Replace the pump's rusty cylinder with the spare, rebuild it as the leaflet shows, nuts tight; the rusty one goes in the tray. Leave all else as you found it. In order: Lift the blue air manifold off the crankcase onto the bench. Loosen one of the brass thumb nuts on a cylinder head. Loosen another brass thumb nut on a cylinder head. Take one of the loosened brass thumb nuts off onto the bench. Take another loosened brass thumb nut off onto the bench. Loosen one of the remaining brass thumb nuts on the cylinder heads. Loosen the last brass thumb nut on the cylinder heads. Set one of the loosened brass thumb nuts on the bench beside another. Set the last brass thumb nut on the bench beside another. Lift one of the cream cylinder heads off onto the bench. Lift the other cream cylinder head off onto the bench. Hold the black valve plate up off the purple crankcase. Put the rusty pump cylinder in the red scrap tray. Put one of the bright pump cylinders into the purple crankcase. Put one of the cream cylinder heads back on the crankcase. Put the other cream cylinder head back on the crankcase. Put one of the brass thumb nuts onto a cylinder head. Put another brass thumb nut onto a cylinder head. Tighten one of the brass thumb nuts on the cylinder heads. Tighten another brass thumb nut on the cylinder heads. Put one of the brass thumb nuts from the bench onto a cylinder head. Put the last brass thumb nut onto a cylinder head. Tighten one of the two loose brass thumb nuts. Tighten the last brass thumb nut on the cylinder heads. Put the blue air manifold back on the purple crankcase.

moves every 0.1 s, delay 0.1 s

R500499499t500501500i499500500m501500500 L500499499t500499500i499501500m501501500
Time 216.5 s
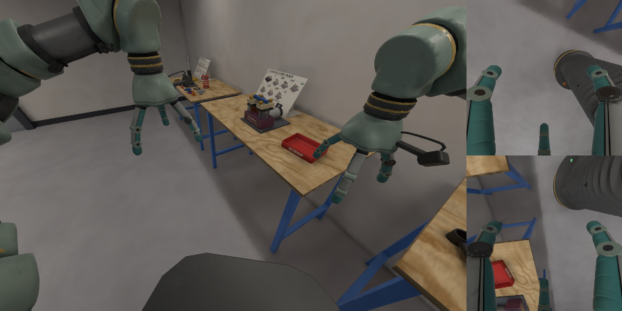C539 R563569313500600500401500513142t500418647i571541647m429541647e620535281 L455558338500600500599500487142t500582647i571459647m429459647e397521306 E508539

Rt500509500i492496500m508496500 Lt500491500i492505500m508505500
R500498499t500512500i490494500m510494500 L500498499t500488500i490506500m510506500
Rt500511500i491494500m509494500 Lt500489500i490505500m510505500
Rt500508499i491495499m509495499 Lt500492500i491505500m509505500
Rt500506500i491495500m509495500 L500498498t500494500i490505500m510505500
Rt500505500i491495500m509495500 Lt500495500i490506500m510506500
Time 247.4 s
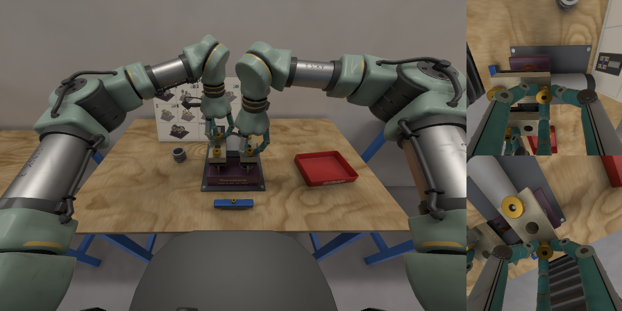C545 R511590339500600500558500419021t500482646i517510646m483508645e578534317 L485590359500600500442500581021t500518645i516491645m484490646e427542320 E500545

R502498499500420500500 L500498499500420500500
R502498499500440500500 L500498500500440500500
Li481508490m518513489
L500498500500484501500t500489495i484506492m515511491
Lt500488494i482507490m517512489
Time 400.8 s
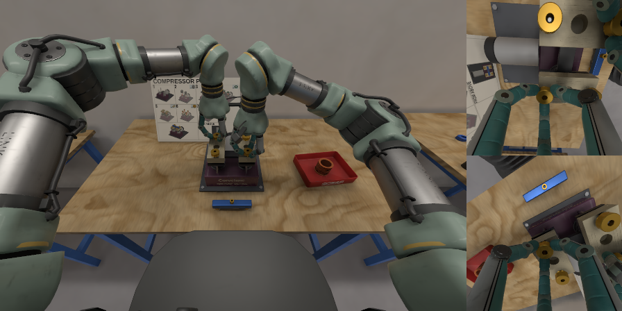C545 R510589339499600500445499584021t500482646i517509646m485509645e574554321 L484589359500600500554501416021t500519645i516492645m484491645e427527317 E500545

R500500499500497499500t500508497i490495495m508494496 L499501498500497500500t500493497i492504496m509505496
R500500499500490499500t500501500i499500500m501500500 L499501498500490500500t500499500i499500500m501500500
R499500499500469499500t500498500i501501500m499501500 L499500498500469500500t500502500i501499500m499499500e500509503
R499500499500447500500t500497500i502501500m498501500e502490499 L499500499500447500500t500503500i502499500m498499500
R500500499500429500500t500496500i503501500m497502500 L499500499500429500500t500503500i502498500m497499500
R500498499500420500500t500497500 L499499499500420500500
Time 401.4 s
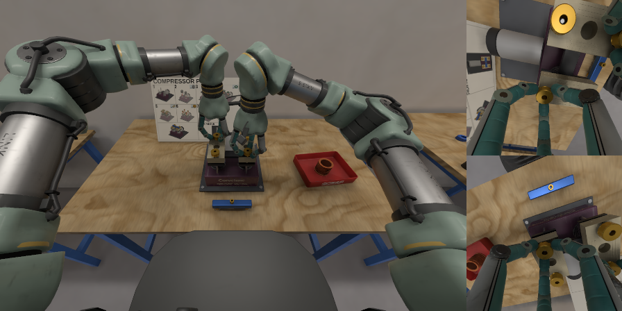C545 R510590339500600500428500569026t500479646i519511646m482510646e574552321 L484590359500600500572500431026t500522646i518491646m482489646e427528317 E500545

R500498498501417500500 L500498498501417500500
R500497499501416500500t500498500i501501500m498501500 L500498498501416500500i502499500
R500498499500416500500i501501500e503483497 L500498498501415499500t500501500i502499500m499499500
R500498499500415500500m498501500 L500498499500415499500t500502500i502498500m498499500
R500498499500415500500t500499500m498501500 L500498499500415499500t500502501m498499501
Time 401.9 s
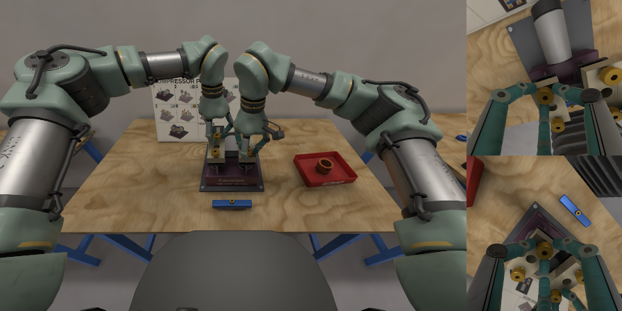C545 R510589339500600500405500470033t500475646i521512646m480512646e576544319 L484590359500600500595500530031t500524646i520489646m480488646e426531318 E500545

R500498499501415500500m499500501 L500498499500415500500i501499501
R500498499501416500500 L500498498500415500500
R500498498501416500500 L500498498500416500500e502514504
R500498498500416500500 L500498498500416500500
R500498499500415500500 L500499499500416500500
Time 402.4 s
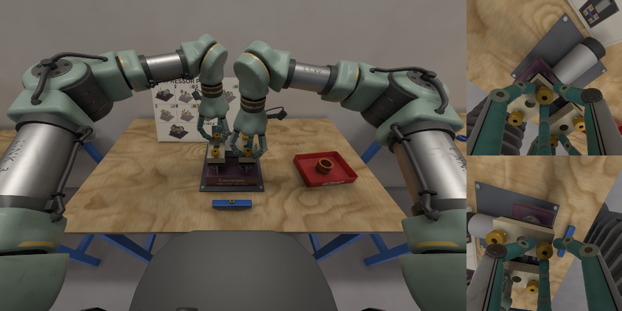C545 R510589339500600500485500401035t500475646i522513646m478513647e577537318 L484589359500600500515500599035t500526647i522487647m478487647e425534319 E500545

R500498499500415500500 L500498499500415500500
R500498499500415500500 L500498499500415500500
R500498499501415500500 L500498498500415500500
R500498499501420500500e498492498 L500498498500419500500e504517505
R500498499501440500500 L500499499500440500500
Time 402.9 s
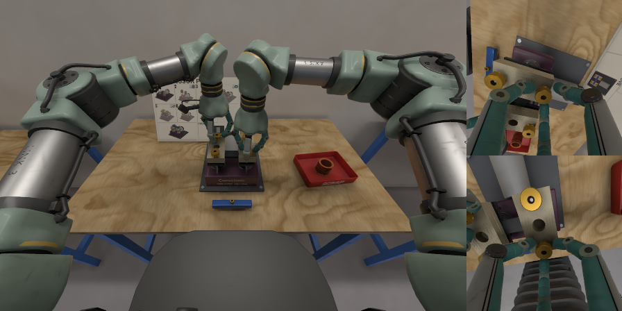C545 R510589339500600500582500443035t500475646i522513646m478513647e577531316 L484589359500600500418500558035t500526647i522487647m478487647e425539320 E500545

R500499498500464500500 L500499499500464500500
hold
hold
R500499499
hold
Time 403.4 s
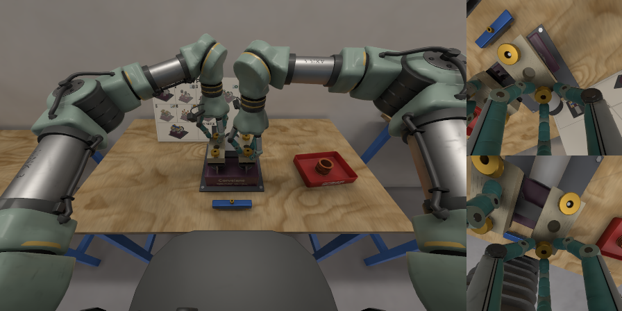C545 R510589338500600500600500492035t500475646i522513646m478513647e577530316 L484589359500600500400500508035t500526647i522487647m478487647e426543320 E500545

hold
R500499499500501500500t500503500i497498500m504498500 Lt500495500i496503500m504502500
Rt500504500i496498500 L500499499501501500500t500494500i495503500m505503500
R500499499500502500500m505497500 L500499499501502500500t500494500i495503500
Rt500504501i496498501m505497500 Lt500495500i495503500m505503500
R500498499500503500500t500504501i496498501 L500498499500503500500t500497498i494503497m505503497
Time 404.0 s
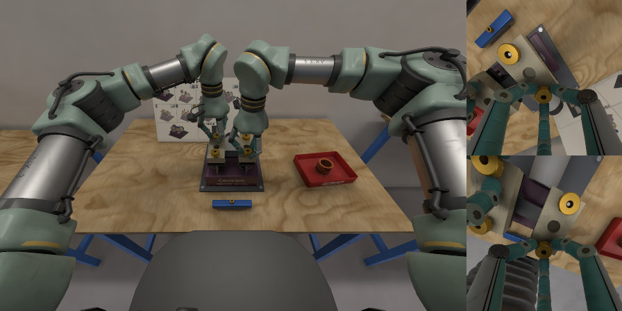C545 R510589339500600500600500491027t500478646i518511646m482511647e577530316 L484589359500600500400500509025t500520647i519489647m482490647e426543320 E500545

R500499499500508500500t500499500i499499500m502499499 L500499499500508500500t500493496i488506494m510506494
R500499499500529500500t500505497i492495496m509495495 L500499499500529500500t500490495i486508492m513507493
R500499499500551500500t500510495i487492492m515491492 L500498499500551500500i486508492m513507493
R500499499500570500500t500511495i486493492m515490492 L500498499500570500500
R499498499500579500500 L500498499500579500500
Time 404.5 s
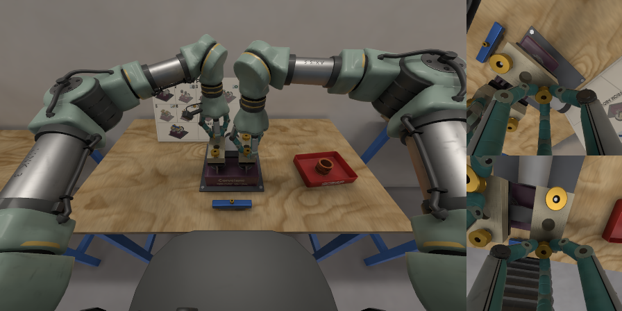C545 R510589339500600500592500460023t500480646i517509646m484510647e577531316 L484589359500600500408500540022t500518646i517490646m483491646e425541320 E500545

R499498499500583500500t500511495i486493493m515490492 L500498499500583500500t500489495i485509492m516506492
R500498499500584500500t500512494i484492491m517489490 L500498499500584500500t500488494i483511490m518507491
R500498499500585500500t500514494i482491490m519487489e498518505 L500498498500584500500t500486493i481512489m520508489
R500498500500585500500t500514493i481490489m519487488 L500498498500585500500
R500498499500585500500m519486488 L499498498500585500500
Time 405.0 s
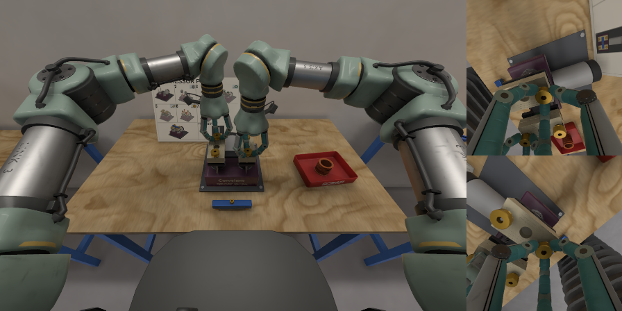C545 R510589338500600500508500400022t500481646i516509646m484510646e577535317 L484589359500600500492500600021t500517646i516490646m483491646e426536319 E500545

R500498499500585500500 L499498498500585500500
R500498499500585500500 L499498498500584500500
R500498500500585500500 L499497498500584500500e503494499
R500498500500585500500 L499498498500585500500
R500498500500585500500 L499498498500585500500
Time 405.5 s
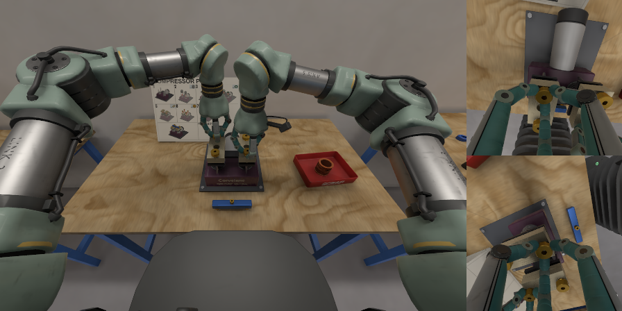C545 R510589338499600500414499448022t500481645i516509646m484510646e577542319 L484589358500600500586500552021t500518646i516491646m483492646e426531318 E500545

R500498500500585500500e495523504 L499498499500585500500
R501498499500585500500 L499498499500584500500
R501498499500585500500i480490488 L499498499500584500500
R501498499500581500500 L498498499501581500500i482511489m520507489
R501498499499560500500 L498497499501560500500
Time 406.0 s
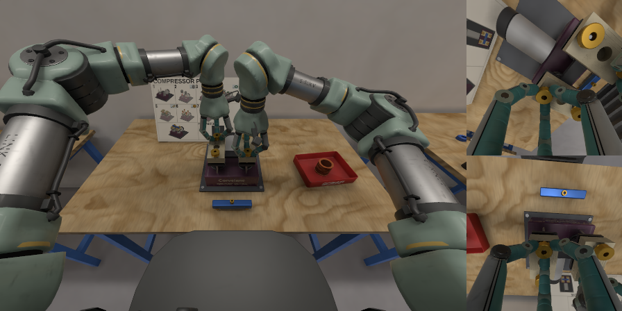C545 R510589338500600500416500554022t500481645i516509646m485510646e575550320 L484590358500600500584500446021t500518646i516491646m483492646e427529317 E500545

R501498499500536500500 L498497499501536500500
hold
R501498499500506500500
hold
hold
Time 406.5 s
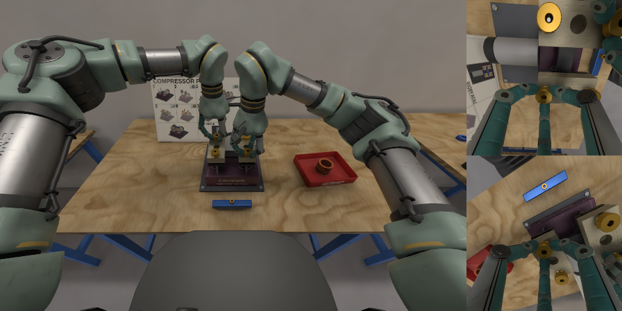C545 R510589339500600500445500584021t500481645i516509646m485510646e574553321 L484589358500600500555500416021t500518646i517491646m484491645e426527317 E500545

R501498499500497500500t500511496i484493492m513489492 L499498500500497501500t500489495i485508492m515505493
R501498499500490500500t500504499i494497498m505496498 L499498500500490501500t500496499i495503498m505502498
R501498499500469500500t500499500i501500500m499500500 L499498500500469500500t500501500i501500500m499500500
R501498499500447499500t500498500i502501500m498501500 L499498499500447500500t500502500i502499500m498499500
R500499499500429499500t500497499i502501499m498502499 L499498499500429500500t500503500i502498500m497498500
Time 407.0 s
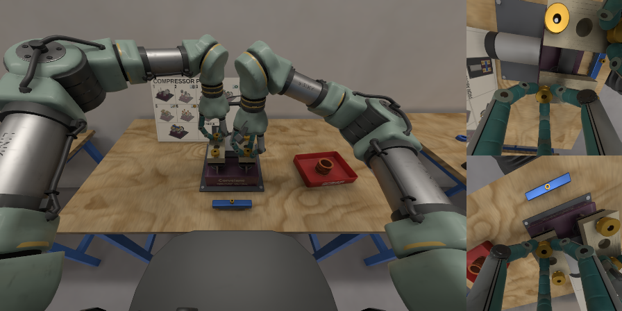C545 R510589339499600500434500575025t500479646i518511647m483510647e574553321 L484589358500600500566500425025t500520647i519491647m482491646e427527317 E500545

R500498498501420500500t500496499i502501499m498502499e503483498 L500499499500420500500t500503500i502497500m497498500
R500499498500417500500t500498500i502501500m498502500 L500499499500417500500t500502499i502498500e501512504
R500499498500416500500t500500501 L500499499501416500500
R500499499500415500500t500500501i502501500m497501500 L500499498501415500500t500502500i501499500m499499500
R500498499500415500500t500499500m497501500 L500499498500415500500i501499500m499499501
